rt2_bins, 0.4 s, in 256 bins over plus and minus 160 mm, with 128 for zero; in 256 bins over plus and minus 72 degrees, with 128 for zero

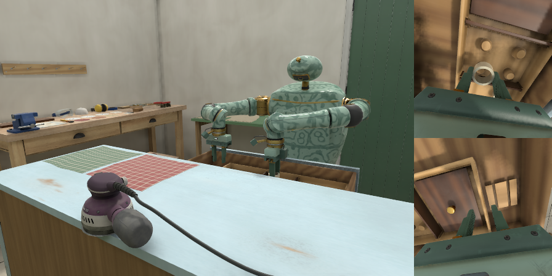R 565 -268 97, 0 1 -100, 0 -100 -1, 38. L 605 18 86, -1 1 -100, -100 0 1, 42. Base. Camera 1622 385 486, -81 -55 -22, -56 83 -2

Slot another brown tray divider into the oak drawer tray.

0 128 128 128 128 128 128 160 131 93 110 128 128 128 182 128 128 128
